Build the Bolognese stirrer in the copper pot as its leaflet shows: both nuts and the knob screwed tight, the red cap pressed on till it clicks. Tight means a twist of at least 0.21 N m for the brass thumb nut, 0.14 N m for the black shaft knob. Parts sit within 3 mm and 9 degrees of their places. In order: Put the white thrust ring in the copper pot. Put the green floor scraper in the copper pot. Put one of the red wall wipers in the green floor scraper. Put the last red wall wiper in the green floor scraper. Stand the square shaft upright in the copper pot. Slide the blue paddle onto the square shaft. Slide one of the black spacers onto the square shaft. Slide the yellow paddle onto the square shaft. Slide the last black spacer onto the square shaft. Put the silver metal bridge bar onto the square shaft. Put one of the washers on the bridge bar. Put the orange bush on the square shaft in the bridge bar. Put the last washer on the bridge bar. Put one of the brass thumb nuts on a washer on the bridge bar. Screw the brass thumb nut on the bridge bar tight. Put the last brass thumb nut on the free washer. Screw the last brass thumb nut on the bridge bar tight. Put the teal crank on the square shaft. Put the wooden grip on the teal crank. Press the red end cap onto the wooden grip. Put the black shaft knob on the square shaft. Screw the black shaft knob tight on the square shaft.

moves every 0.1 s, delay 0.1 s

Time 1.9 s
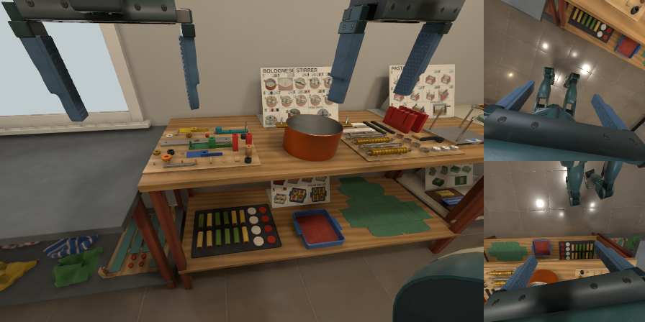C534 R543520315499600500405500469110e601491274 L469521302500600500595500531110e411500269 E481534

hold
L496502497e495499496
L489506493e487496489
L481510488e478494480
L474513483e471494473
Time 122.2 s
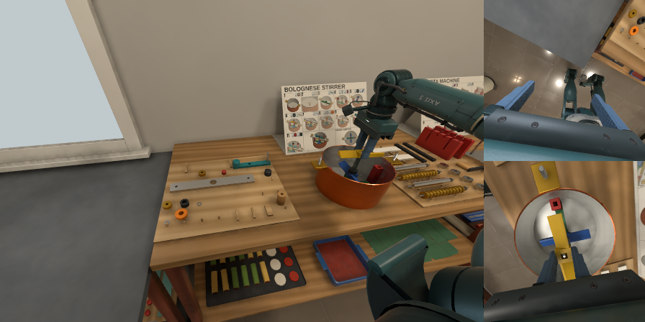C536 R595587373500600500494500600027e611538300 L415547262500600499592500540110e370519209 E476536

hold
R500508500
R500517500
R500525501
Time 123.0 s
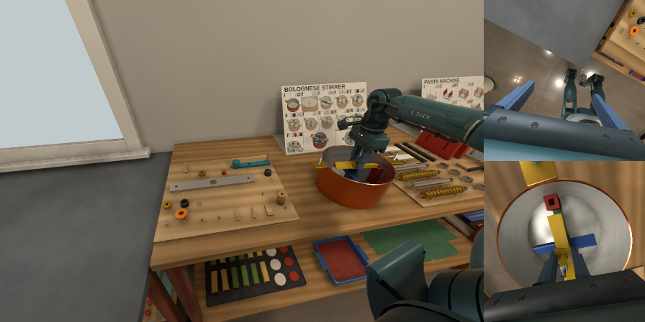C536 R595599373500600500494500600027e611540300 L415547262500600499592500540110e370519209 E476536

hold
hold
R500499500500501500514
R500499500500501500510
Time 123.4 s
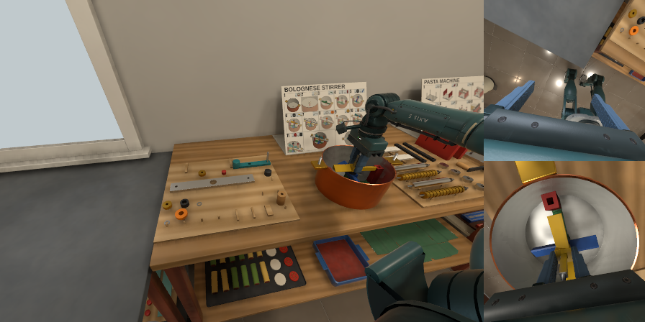C536 R595601373500600500494500600027e611540300 L415547262500600499592500540110e370519209 E476536

hold
hold
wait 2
R500491500e499495500
R500480500
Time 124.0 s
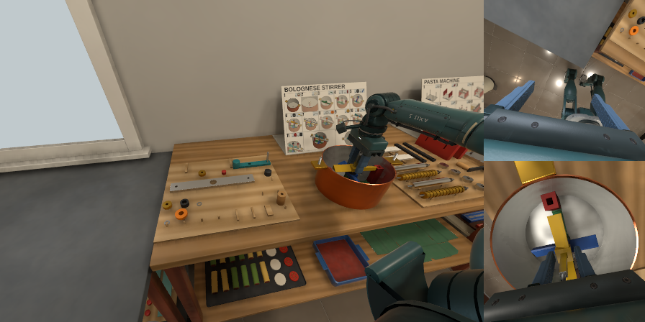C536 R595601373500600500495500600037e611540300 L415547262500600499592500540110e370519209 E476536

R499467500
R498461499500499500500
R485463498500498500500
R469471495500496500500
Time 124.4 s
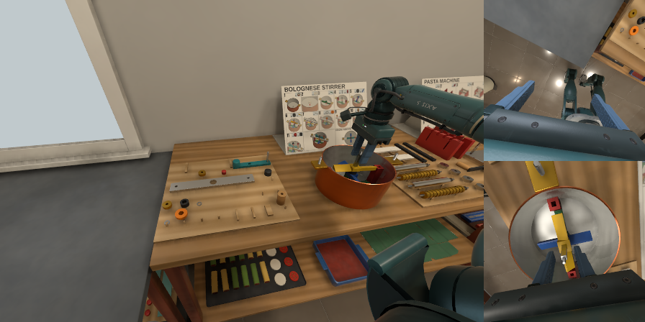C536 R594589373500600500494500600037e611537300 L415547262500600499592500540110e370519209 E476536

R453486492499494499500
R443499490500491499504
R439506490500489500500e488491513
R438507490500488501500e485489515
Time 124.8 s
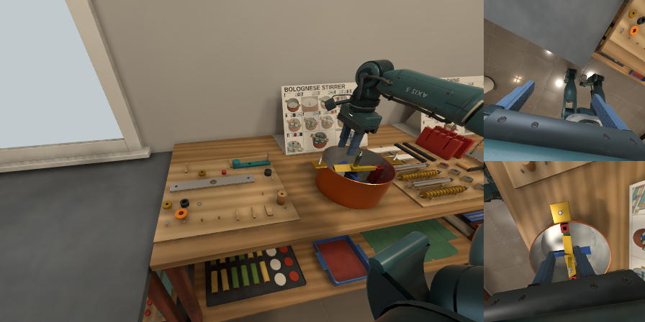C536 R576582370501600500485500599037e609535303 L415547262500600499592500540110e370519209 E476536

R438508490500487501500e481489518
R438510489500486500500e477490520
R438510489500485500500
R439510490500485501500
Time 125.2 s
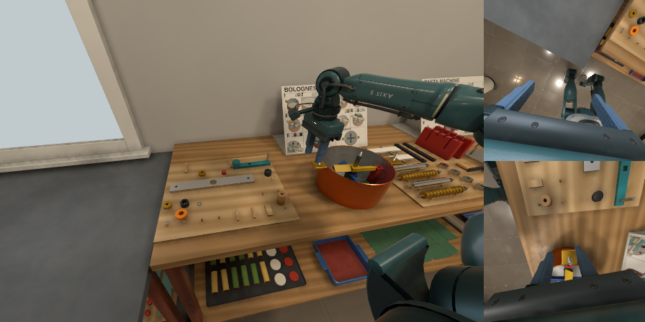C536 R550585366501600500467500594041e601530310 L415547262500600499592500540110e370519209 E476536

R439510490500484501500
R439511490500484500500
R438511490500484500500e457493522
R438511490500484501500e454494520
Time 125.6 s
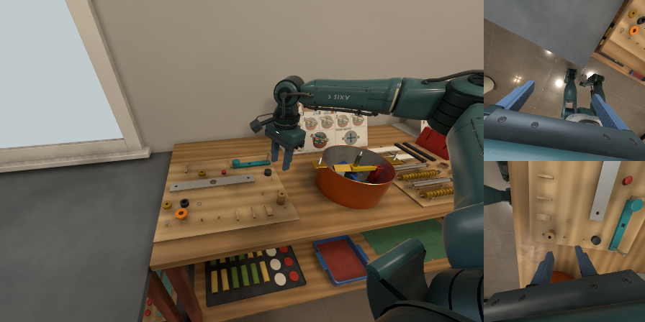C536 R524590361501600500446500584041e586527320 L415547262500600499592500540110e370519209 E476536

R439512490500484501500
R439513490500484501500
R440513490500485500500
R439513490500486500500
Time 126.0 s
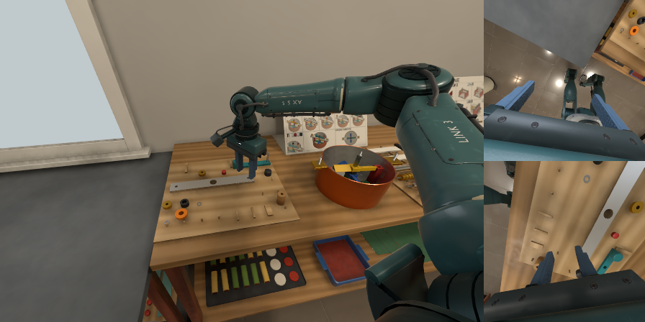C536 R498595357500600500428500569041e566527328 L415547262500600499592500540110e370519209 E476536

R440514490500487501500
R442515491500488501500e446509501
R447515492501490501500
R453515492501492500500
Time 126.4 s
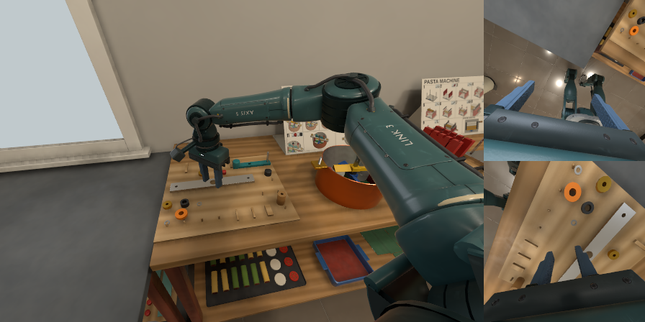C536 R473601353500600499416501554041e543531331 L415547262500600499592500540110e370519209 E476536

R462514493500494500500
R470513495500496501500
R479512497501498501500
R487510499501499501500
